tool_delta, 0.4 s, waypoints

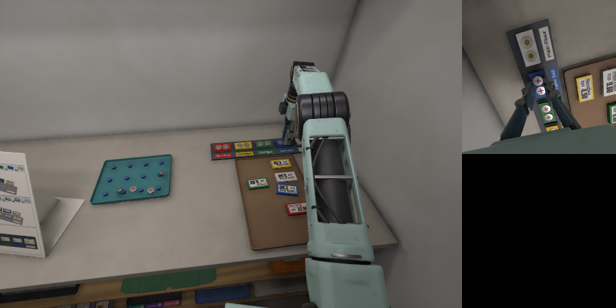R 231 594 696, 0 100 0, 11 0 -99, 23. Base. Camera 638, 0 70 71, 100 0 0

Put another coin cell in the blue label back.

R500500503500500500494 B500500500
